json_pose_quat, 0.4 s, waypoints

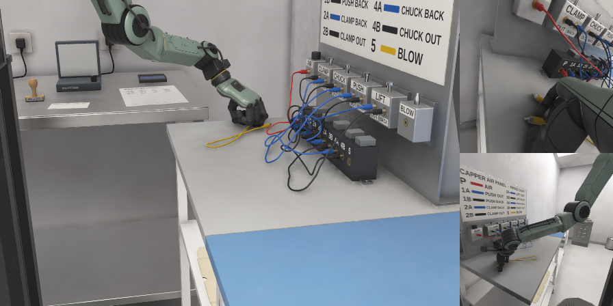R 578 328 -3, 13 13 -98, 73 -68 0, 9, tips 22 36 128, 23 76 131, 8 52 89, -14 49 79. Base. Camera 219 -1326 477, 17 93 -32, 98 -18 -1
{"arm": {"position": [0.578, 0.328, -0.003], "rotation": [0.035, -0.912, -0.400, -0.085], "gripper": 0.009, "thumb": [0.022, 0.036, 0.128], "index": [0.023, 0.076, 0.131], "middle": [0.008, 0.052, 0.089], "ring": [-0.014, 0.049, 0.079]}, "base": [0.000, 0.000, 0.000]}

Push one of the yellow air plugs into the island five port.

{"arm": {"position": [0.578, 0.328, -0.004], "gripper": 0.007, "thumb": [0.022, 0.038, 0.129], "index": [0.024, 0.073, 0.131], "ring": [-0.013, 0.048, 0.079]}}
